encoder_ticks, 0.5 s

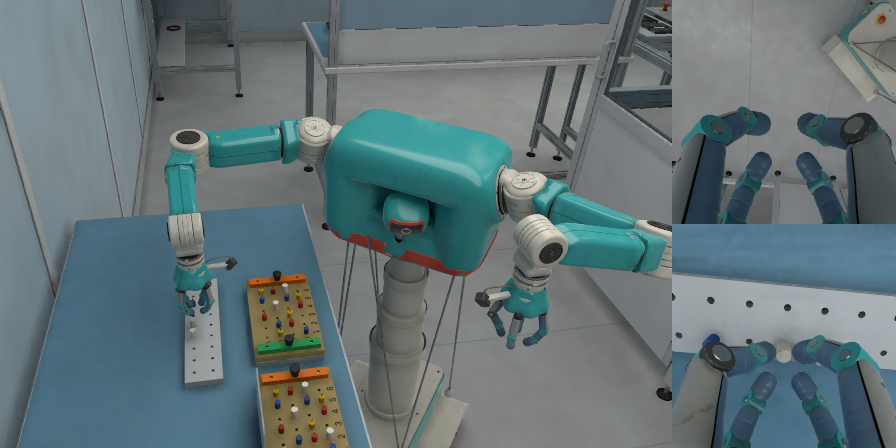R joints 74 65 -71 92 92 -84 43, 501 -328 79, -1 0 -100, 100 -2 -1, 21, tips 0 -17 123, 18 0 123, 0 17 123, -17 0 123. L joints 77 81 -50 108 -76 104 -42, 418 353 243, 1 0 -100, 0 -100 0, 32, tips 0 22 123, 22 0 123, 0 -23 124, -23 0 123. Torso joints 408. Base. Camera 1323 415 1045, -74 -36 -56, -46 89 4
2893,2793,1236,3097,3092,1089,2537,21,0,-17,123,18,0,123,0,17,123,-17,0,123,2928,2965,1475,3279,1187,3236,1571,32,0,22,123,22,0,123,0,-23,124,-23,0,123,408,0,0,2048

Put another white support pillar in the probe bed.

2887,2788,1234,3067,3083,1097,2512,21,0,-17,123,18,0,123,0,17,123,-17,0,124,2928,2965,1474,3278,1187,3236,1571,32,0,23,123,22,0,123,0,-23,123,-23,0,123,408,0,0,2048
